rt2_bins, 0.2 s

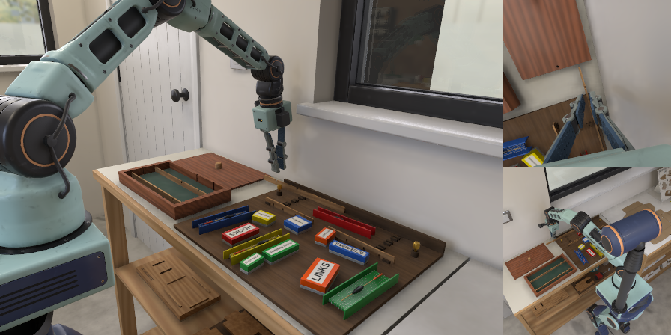R 677 138 81, 18 -1 -98, 98 0 18, 14. Base. Camera -46 -588 433, 61 72 -34, 76 -65 1

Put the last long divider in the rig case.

0 128 130 124 128 128 128 229 128 128 128
